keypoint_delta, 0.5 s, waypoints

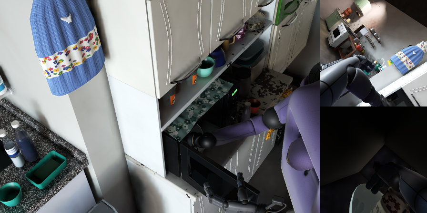R -48 1247 1050, -51 82 27, -72 -58 38, 0, tips 44 84 67, 26 41 107, 7 41 107. L 120 871 578, -31 -9 95, 95 -8 30, 83, tips 17 11 104, 26 -92 107, 7 -92 107. Camera 1323, -5 69 72, 100 7 0

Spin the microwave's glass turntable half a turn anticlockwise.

R499514498t500500500i500500500m500500500 L500500500500500500500500500
